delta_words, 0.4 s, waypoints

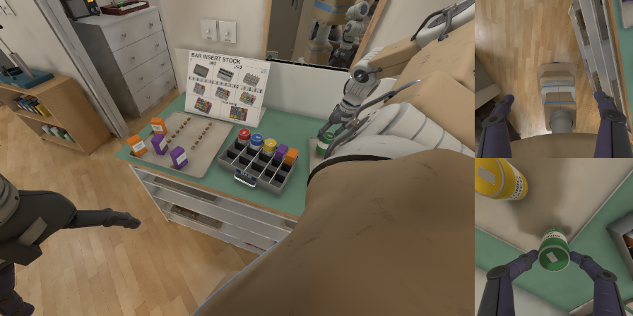R 369 508 571, -3 99 13, -95 1 -31, 47, tips 0 -32 146, 0 32 146. L -220 299 69, 0 100 0, 64 0 77, 126, tips 0 75 146, 0 -74 147. Base. Head -50 48. Camera 609, 0 75 67, 100 0 0

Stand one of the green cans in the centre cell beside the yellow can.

R left 32 up 89 away 2 tipaway 0 close 15t500512497i500482496 L near 1 B500500500
